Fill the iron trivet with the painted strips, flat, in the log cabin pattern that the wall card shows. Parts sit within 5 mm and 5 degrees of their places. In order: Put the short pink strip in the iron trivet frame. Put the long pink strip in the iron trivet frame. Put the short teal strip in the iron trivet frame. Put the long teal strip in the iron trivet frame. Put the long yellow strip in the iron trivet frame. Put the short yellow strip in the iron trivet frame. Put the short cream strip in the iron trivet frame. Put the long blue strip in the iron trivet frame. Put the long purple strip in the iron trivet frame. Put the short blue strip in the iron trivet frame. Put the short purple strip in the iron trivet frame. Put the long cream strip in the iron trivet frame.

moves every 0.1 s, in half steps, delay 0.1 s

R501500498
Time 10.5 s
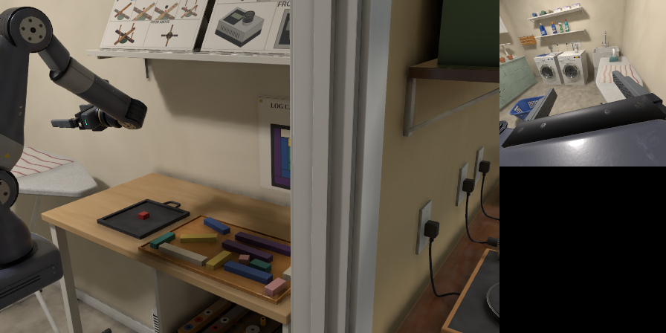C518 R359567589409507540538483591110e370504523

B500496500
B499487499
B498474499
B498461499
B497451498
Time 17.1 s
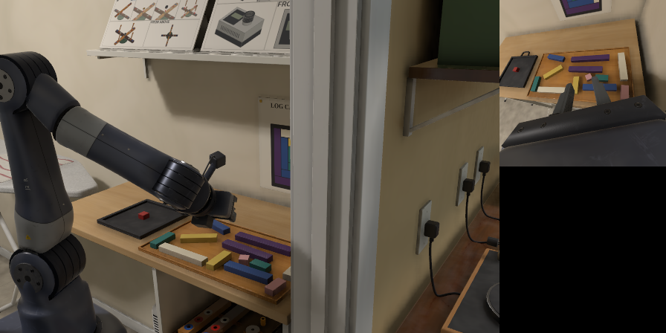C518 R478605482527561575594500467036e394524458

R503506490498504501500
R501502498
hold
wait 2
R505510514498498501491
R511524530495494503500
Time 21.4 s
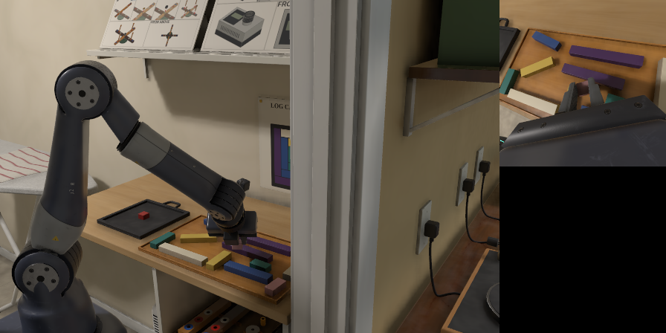C518 R482632512505575566600499493023e420529464

R421494572500468500500
R420498574500466500500
R418500573500466500500
R419500571500466500500
R421500572499466502500
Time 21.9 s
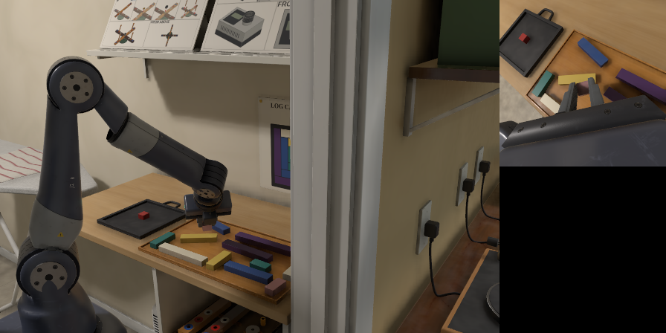C518 R461630532485576564597499524023e414528469

R423500572501466502500
R421500572502466501500
R421498570502468501500
R419498571502466501500
R421500572502466501500
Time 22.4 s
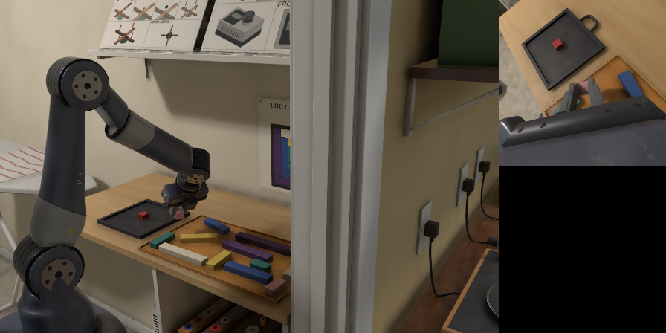C518 R439630551466576555585500553023e412529478

R421502572501466502500
R424506569501468502500
R435514557501474502500
R448522546501478502500
R470526527501486502500
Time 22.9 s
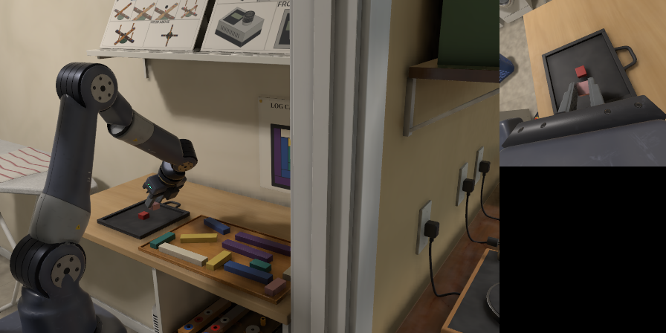C518 R418632570450575543565500576023e412533491

R489524511
R498512501
hold
hold
hold
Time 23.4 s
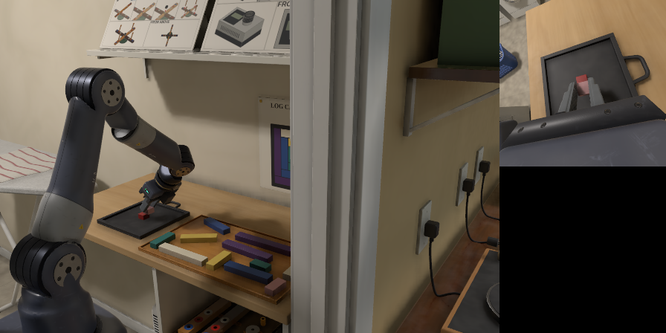C518 R414637574446574540560501580023e414535497

hold
hold
hold
R501498496
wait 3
R502500492502500499500
R505502489
R505504491
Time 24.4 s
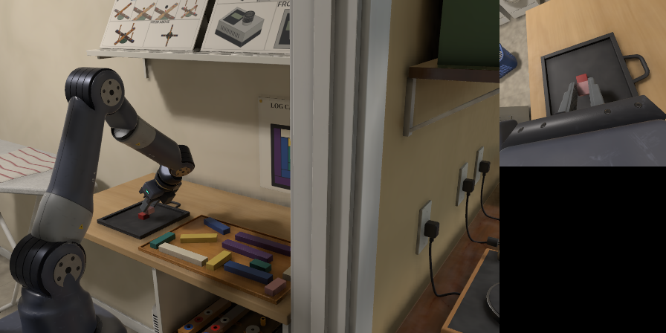C518 R414637573447574540560500580023e414535496

R501508496
R499516498
R498522499
R498516501
R498506501
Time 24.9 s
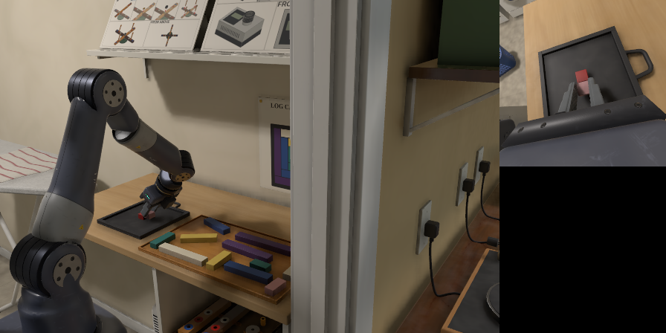C518 R415640572447574541560499580023e415536498

R498504499
R498506499
hold
R501502498
R501500498
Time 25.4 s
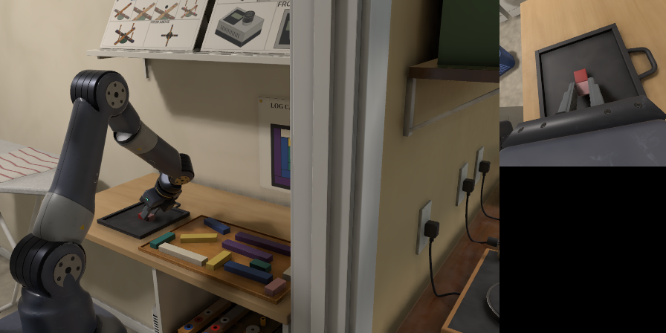C518 R414642573447574541560499580023e415537499

hold
hold
R501500498500500500510
R501500498500500500506
hold
hold
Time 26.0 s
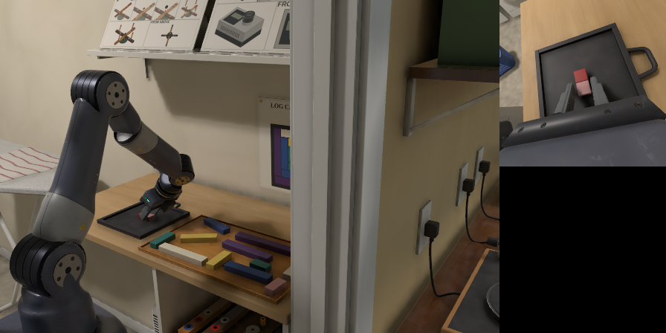C518 R414642573447574541560500580033e416537499

hold
hold
R501476496
R504454493502504501500
R518450480502518501500
R532458467501530502530
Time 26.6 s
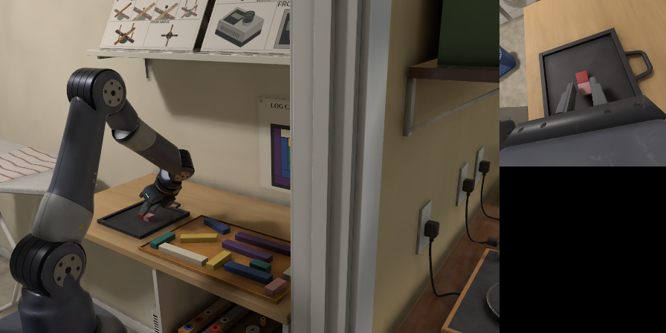C518 R415637572447574542561499579029e414535496

R537472462501534502500
R537484462501536502500
R539490461502538501500
R540494459502538501500
R538498460502538501500
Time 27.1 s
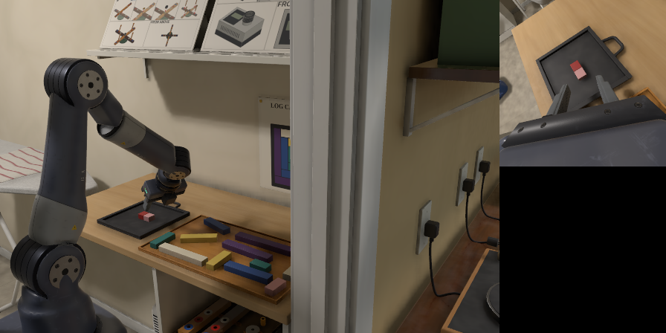C518 R424631562463573558584499555057e409529481

R539500461502538501500
R539500461502538501500
R539500461502538501500
R539498461500538500500
R539498461500538500500
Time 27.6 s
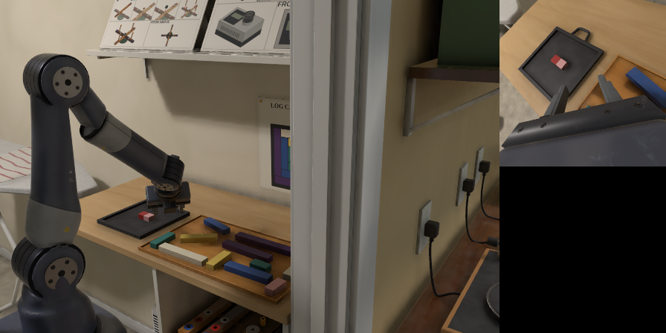C518 R435631552485571569598499521059e404526472

R539500461500538500500
R540500459500538500500
R540500459502538501500
R539500461500536500500
R540500459500538500500
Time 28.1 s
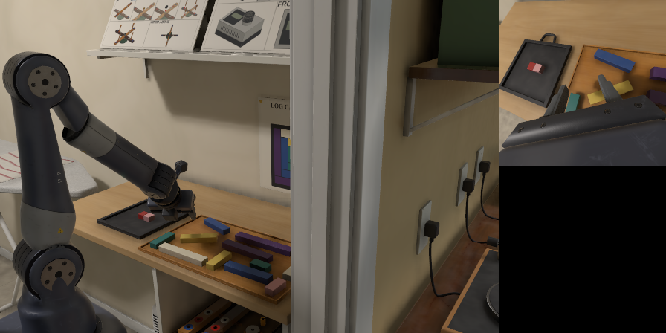C518 R446630541511571570599500485059e398525465

R540500459500538500500
R540498459501538498500
R539500461501538498500
R540500459500538500500
R538500458499538502500
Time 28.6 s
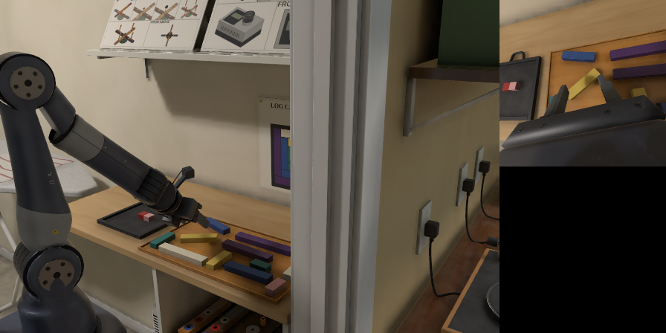C518 R457630529535570562587499451059e393524461

R540500459500538500500
R540500459500538500500
R540500459500540500500
R540498459500538500500
R540498459500538500500
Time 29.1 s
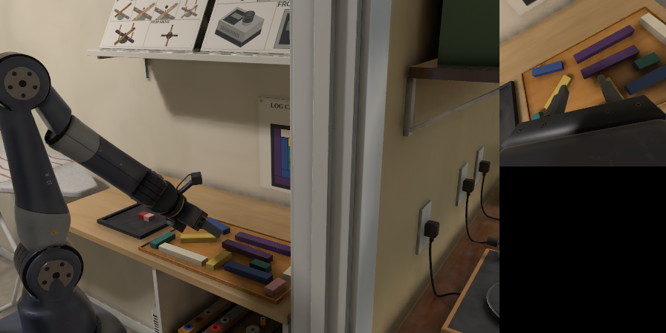C518 R468631518555571545564500423059e392524460

R541500457500538500500
R538500458498538499500
R538500458498538501500
R538500458499538502500
R539500457500538500500
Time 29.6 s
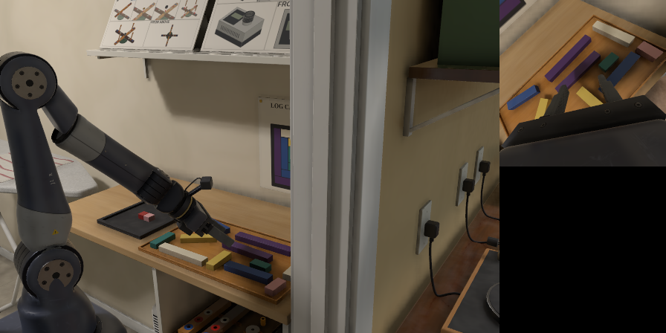C518 R478631506566571522532500405059e395524462

R539498457500538500500
R539498457499540502500
R538500458499538502500
R538500458500538500500
R537500456500538500500
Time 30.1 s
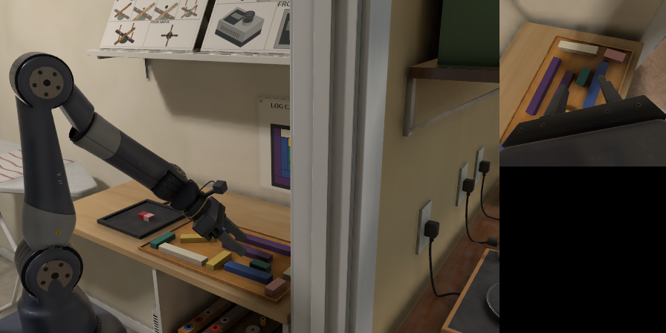C518 R489630495569572497496500400059e401525466

R537500456500538500500
R536500458500538500500
R536502458500538500500
R537504456501538502500
R536508458501536502500
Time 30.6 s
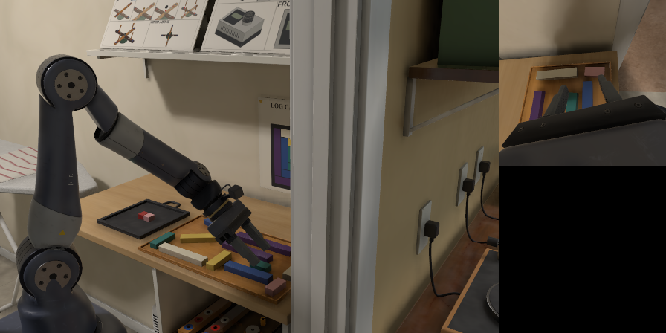C518 R499631483563572472460500408059e411527470

R533512461500534500500
R527518468500528500500
R516524479500518500500
R507524489500508500500
R501514496
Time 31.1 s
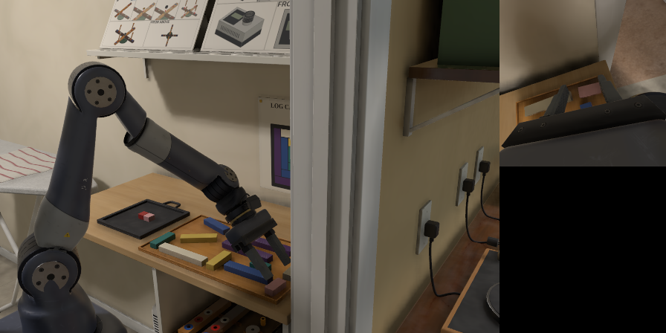C518 R507635474552573457437500423059e423531474

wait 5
R500500500
hold
hold
hold
R493512496500500500497
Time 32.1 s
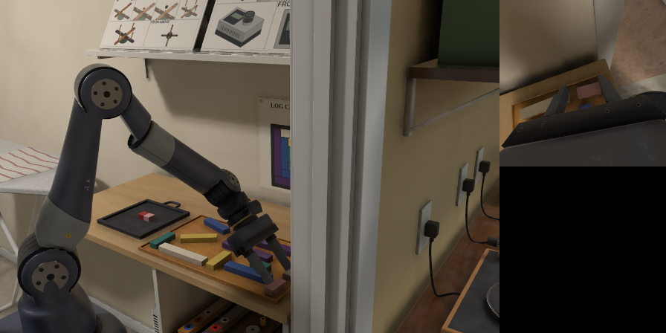C518 R507637474552573456436500423059e425532475

R488524493
R491526495
R496520499
R498512499
hold
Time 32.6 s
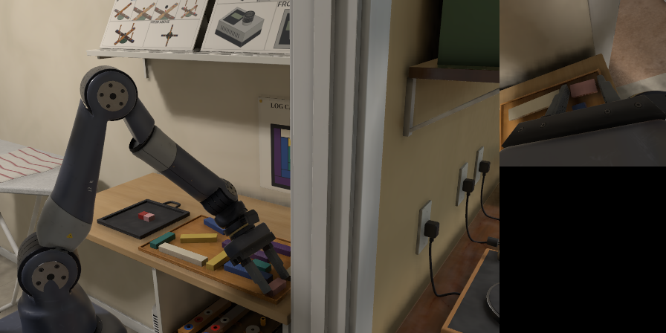C518 R505642473552573456436499423056e427533476

hold
R500498500500500500482
hold
R501500498
hold
hold
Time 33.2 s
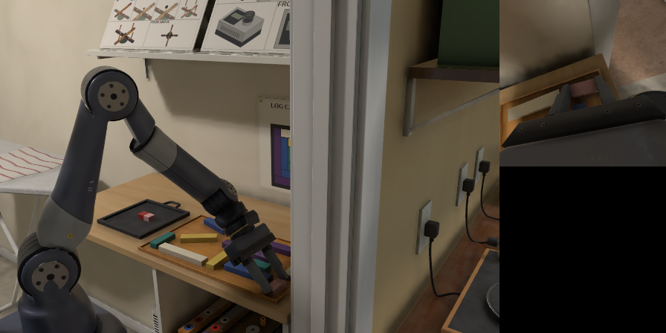C518 R505642473552573456436499423048e427533476

hold
R498478499
R495456503501498498500
R479442525502490501500
R460444549501480502500
R444460570501470502500
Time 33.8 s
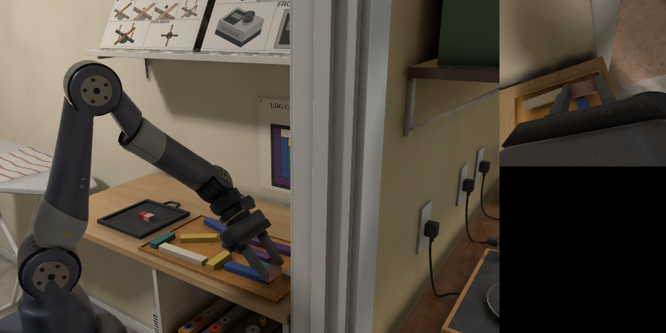C518 R502633477554574460440500420048e420530474

R437482580501464502500
R434496584501464502500
R431500587501462502500
R431500589501462502500
R431500589501462502500
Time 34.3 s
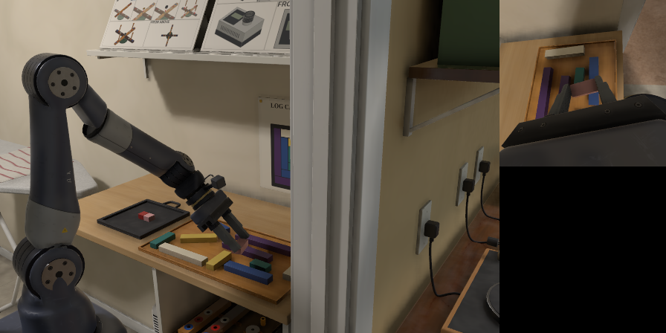C518 R485629499563575480470500405048e404526470

R431502587501462502500
R429502587502462501500
R429502587500462500500
R431502587499462502500
R431502587501462502500
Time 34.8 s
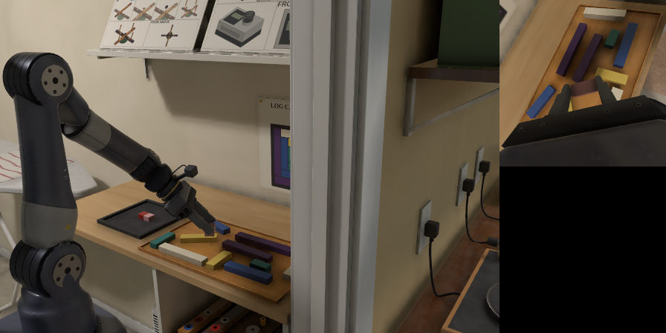C518 R466629522566575503505499400048e397525469

R429500587502462501500
R429500587500462500500
R429500589500462500500
R429500589502462501500
R429500587502462501500
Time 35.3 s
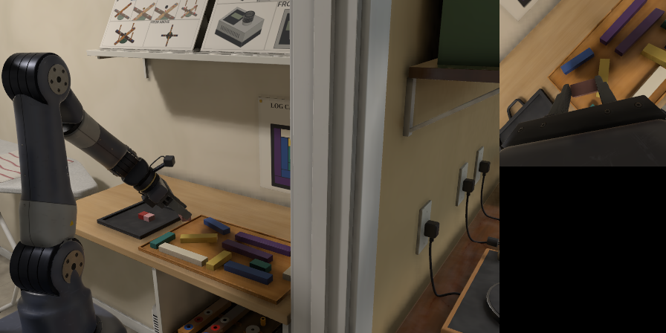C518 R447629546561575525539499408048e395525473

R429500587502462501500
R429502587501462498500
R429502587502462499500
R430504585502462499500
R440514571502466499500
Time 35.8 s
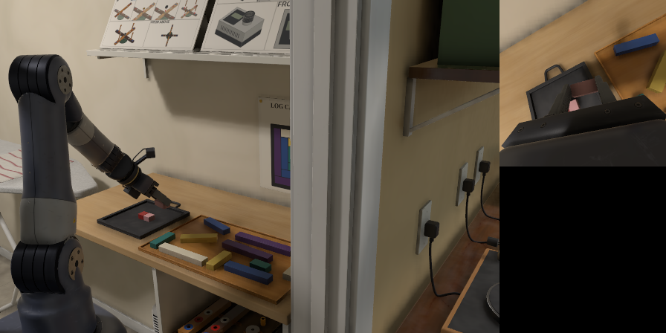C518 R427630569549574546568499427048e393527481

R449524559502472499500
R472526534502484501500
R488526513
R498516501
hold
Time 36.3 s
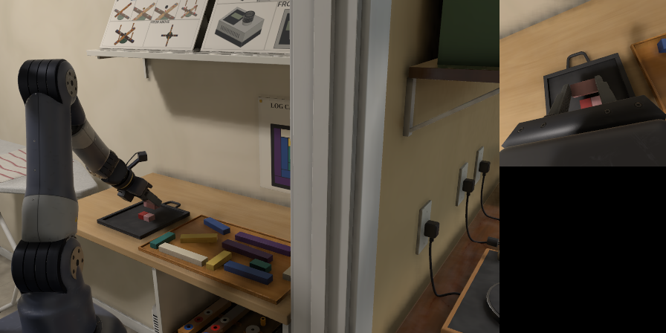C518 R418636580541573554580500440048e392530491

hold
R502498499
hold
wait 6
R504508493499500498500
R505516489
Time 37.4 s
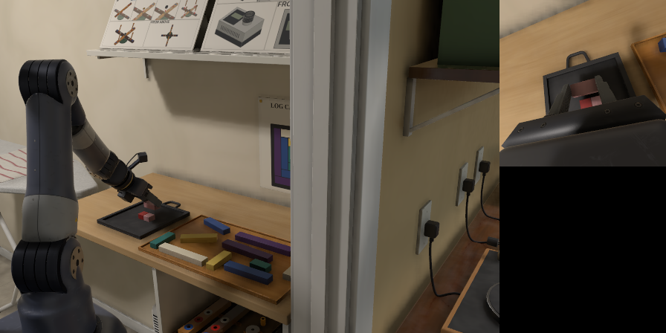C518 R418636580541573554580500440048e392530492

R505522491498500499500
R502522494
R499516496
R497508495
R499506496
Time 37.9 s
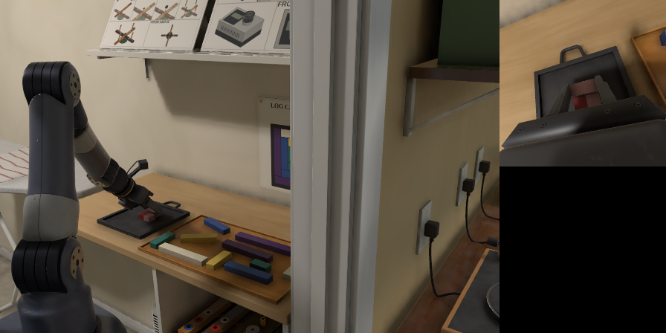C518 R419641579542573553580498440048e393531495

R501506496
R501504498
R501502498
hold
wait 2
R501502498498500499510
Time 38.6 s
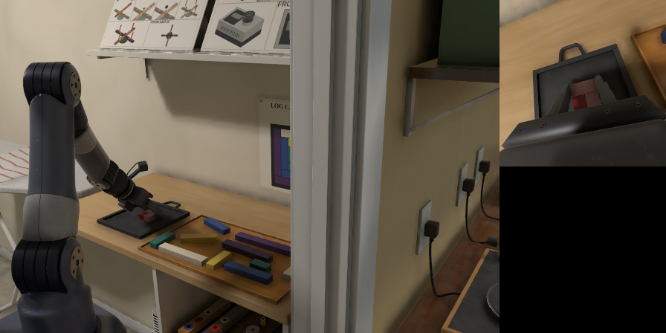C518 R419642578542573554580498440048e393532496

R501502498498500499506
hold
hold
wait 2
R502476499502498501500
R508454492
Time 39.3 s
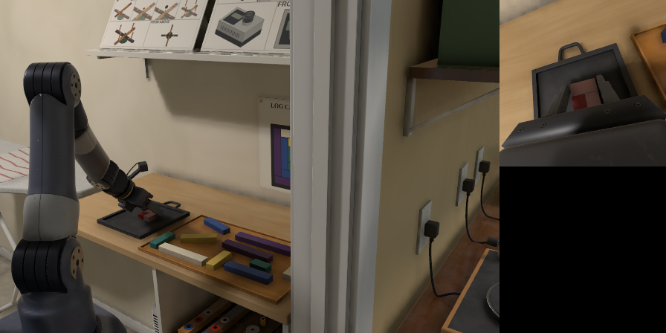C518 R419642578542574553580498440054e392532496

R529448470502500499500
R549454449502502499505
R568468433502502499500
R576486425
R577496423503500497500
